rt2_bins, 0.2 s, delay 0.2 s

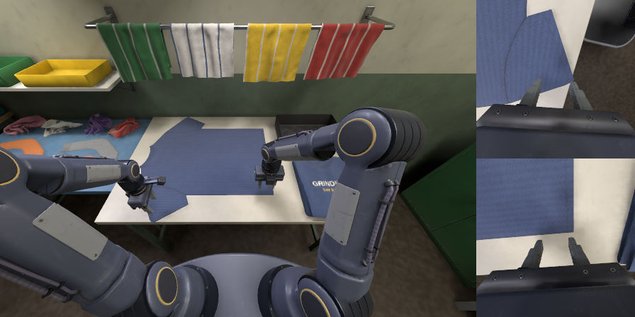R 443 -124 875, 0 0 -100, 0 -100 0, 47. L 357 352 877, 0 0 -100, -99 -11 0, 52. Base. Head 0 49. Camera 51 1 1509, 66 0 -75, 0 -100 0

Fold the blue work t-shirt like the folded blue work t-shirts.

0 130 126 123 128 128 128 146 129 127 123 128 129 124 134 128 128 128 128 128
